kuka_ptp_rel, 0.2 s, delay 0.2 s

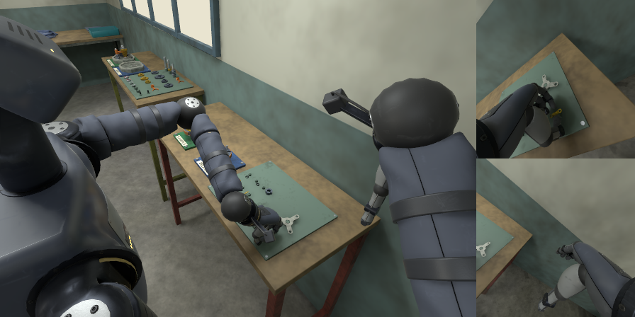R joints 99 60 -62 111 -101 98 -133, 506 -275 356, 0 0 -100, 100 0 0, 96, tips 15 -12 123, 21 106 124, 4 106 125, -13 107 122, -28 104 102. L joints 88 10 -114 107 43 -80 114, 476 -29 7, 0 0 -100, -100 -7 0, 8, tips 18 -31 106, 18 -63 107, 7 -44 72, -10 -41 64, -21 -39 57. Torso joints 704. Base. Camera 131 -389 672, 45 67 -60, 83 -56 0

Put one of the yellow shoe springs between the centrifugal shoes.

R: PTP_REL {A1 -0.21, A2 0.16, A3 -0.05, A4 0.23, A5 -0.09, A6 -0.20, A7 0.08}
L: PTP_REL {A1 2.18, A2 0.41, A3 1.36, A4 1.35, A5 2.38, A6 -0.90, A7 -0.66}
L: GRIP(7.9)
SET_torso({t1 1.8})
